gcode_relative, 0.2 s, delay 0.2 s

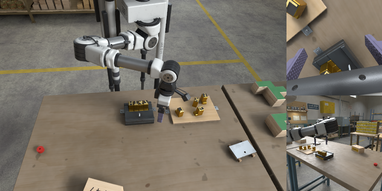R 623 -65 960, -1 0 -100, 79 -61 0, 110. Base. Camera 1070 -355 1623, -62 26 -74, 36 93 3

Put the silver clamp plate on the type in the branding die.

G91 G1 X35.5 Y37.4 Z-0.8 A0.3 B0.2 C-7.6 S110.0
